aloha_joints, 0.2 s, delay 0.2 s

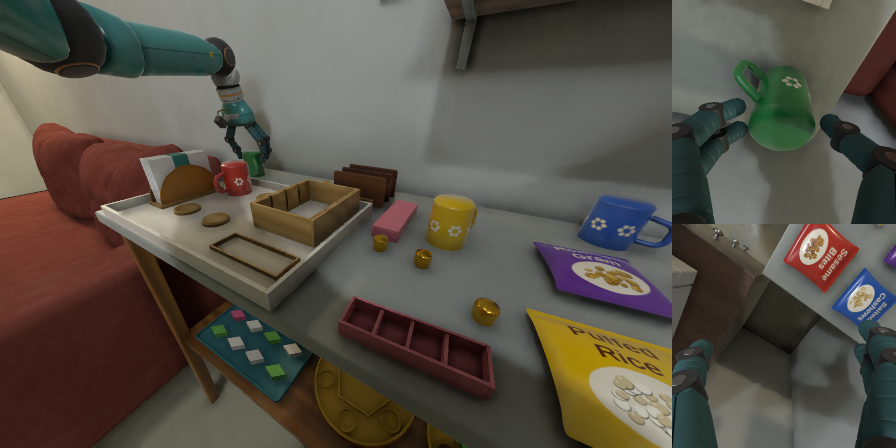R joints -5 143 29 110 -47 68 166, 426 -276 221, -1 0 -100, 64 77 -1, 126, tips 0 -75 146, 12 74 147, -12 74 147. L joints 42 79 -3 51 -108 81 90, 485 719 61, 22 11 -97, -43 90 0, 66, tips 0 42 145, 12 -42 147, -12 -42 147. Torso joints 414. Base. Head 44 28. Camera 166 63 192, 64 61 -47, 69 -72 0
[0.741, 1.382, -0.053, 0.889, -1.888, 1.407, 1.571, 0.53, 0.000, 0.042, 0.145, 0.012, -0.042, 0.147, -0.012, -0.042, 0.147, -0.089, 2.501, 0.506, 1.918, -0.824, 1.186, 2.893, 1.00, 0.000, -0.075, 0.146, 0.012, 0.074, 0.147, -0.012, 0.074, 0.147, 0.414, 0.000, 0.000, 0.000, 0.767, 0.489]

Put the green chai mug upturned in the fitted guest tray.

[0.741, 1.382, -0.053, 0.889, -1.888, 1.407, 1.571, 0.41, 0.000, 0.034, 0.145, 0.012, -0.034, 0.147, -0.012, -0.034, 0.147, -0.089, 2.501, 0.506, 1.918, -0.824, 1.186, 2.893, 1.00, 0.000, -0.075, 0.146, 0.012, 0.074, 0.147, -0.012, 0.074, 0.147, 0.414, 0.000, 0.000, 0.000, 0.766, 0.489]
